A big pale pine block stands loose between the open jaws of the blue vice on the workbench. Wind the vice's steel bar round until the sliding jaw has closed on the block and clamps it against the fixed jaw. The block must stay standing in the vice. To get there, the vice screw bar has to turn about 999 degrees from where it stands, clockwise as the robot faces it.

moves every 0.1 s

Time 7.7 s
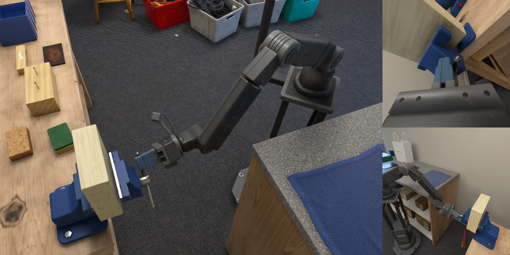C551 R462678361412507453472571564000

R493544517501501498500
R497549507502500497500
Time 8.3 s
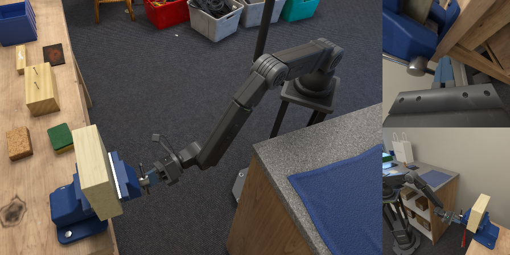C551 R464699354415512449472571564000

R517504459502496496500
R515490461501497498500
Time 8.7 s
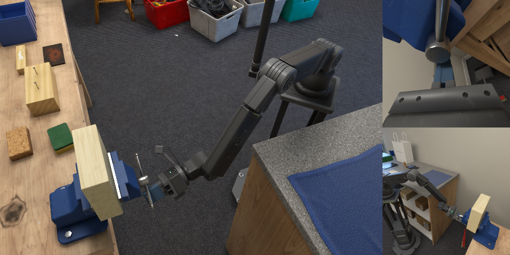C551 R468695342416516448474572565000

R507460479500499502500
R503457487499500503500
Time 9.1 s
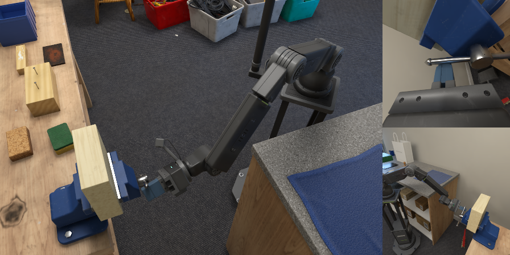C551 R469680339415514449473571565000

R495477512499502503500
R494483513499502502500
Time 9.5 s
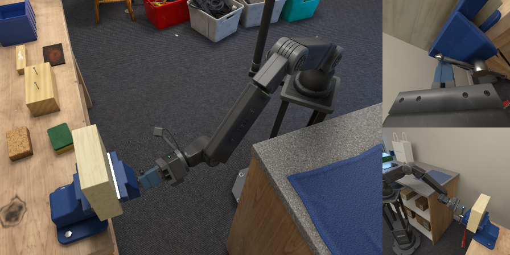C551 R468675343414513450473571565000

R493494514
R493496514499502502500
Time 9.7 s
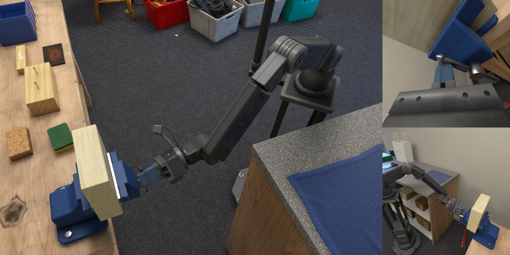C551 R467674346414512451472571565000

R493497514
R493497514
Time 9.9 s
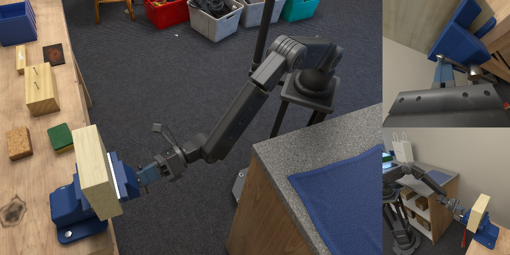C551 R466674347414511451472571565000

R493497512500503501500
hold
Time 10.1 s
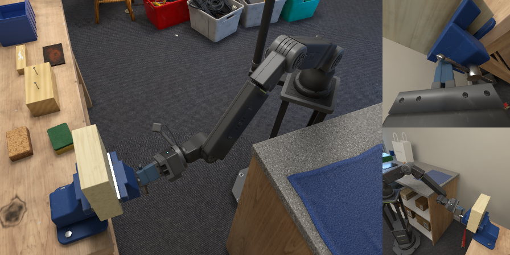C551 R466674347413511451472570565000

hold
R496497506499502500500
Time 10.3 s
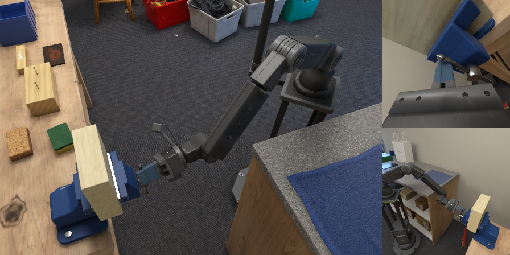C551 R466674347413511451472570565000

R498497502499501500500
R504497500
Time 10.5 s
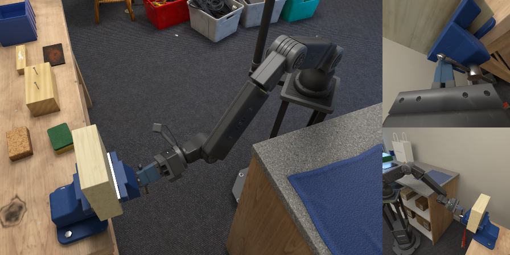C551 R466674347413511451472571565000

R511497500500501500540
R522495506500501500540
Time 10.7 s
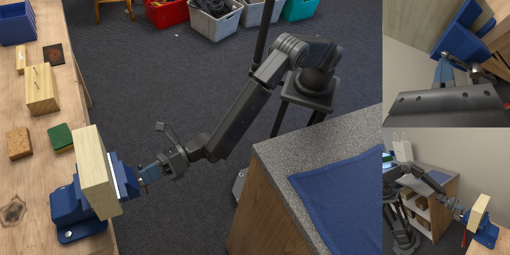C551 R469673347413511452473571565000

R531493508500500500540
R532486510500501500540
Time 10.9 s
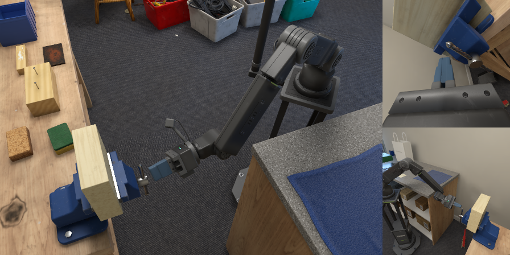C551 R476670349413510452472571565000

R530481510500501500540
R525478508500501501540
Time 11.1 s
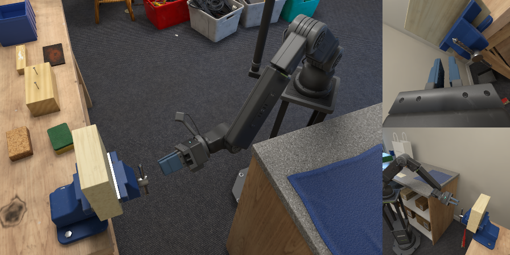C551 R481667351413510452473571565014

R518479507500502501540
R512483504500502501540
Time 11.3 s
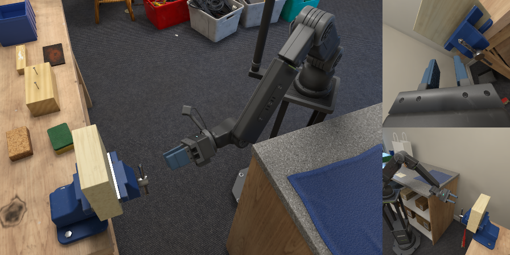C551 R485662352412509454473571565032

R507489502500501500540
R503495501500500500540
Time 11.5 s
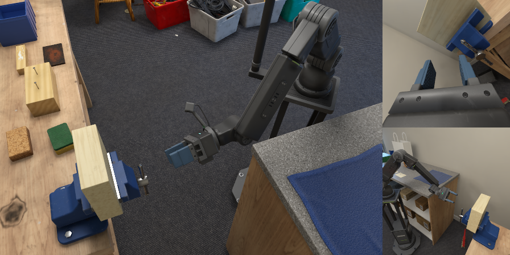C551 R487659353412509454474571566054

R500498500500500500540
R499500500500500500535
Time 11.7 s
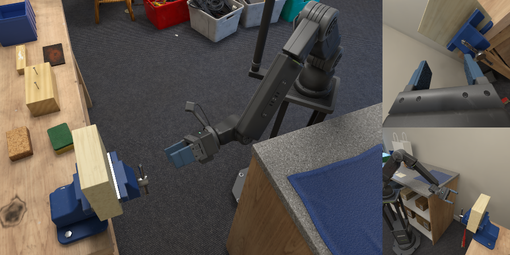C551 R487659353412509454473571566068

hold
hold
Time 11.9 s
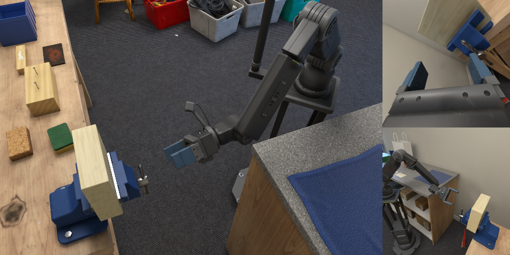C551 R487659353412509454473571566090

hold
hold
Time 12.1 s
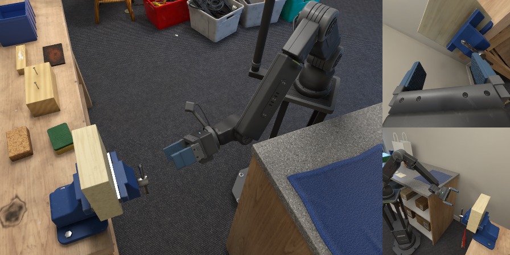C551 R487659353412509454473571566094

hold
hold
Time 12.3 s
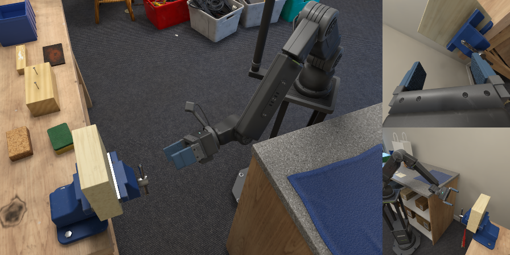C551 R487659353412509454473571566094

hold
hold
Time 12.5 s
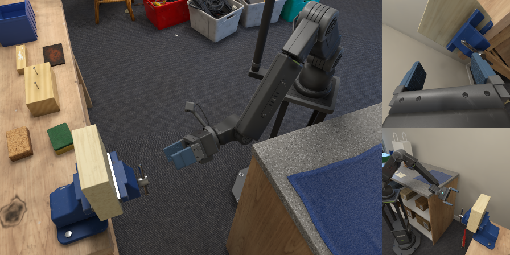C551 R487659353412509454473571566094

hold
hold
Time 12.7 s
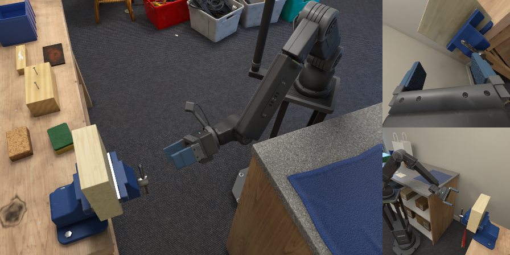C551 R487659353412509454473571566094

done
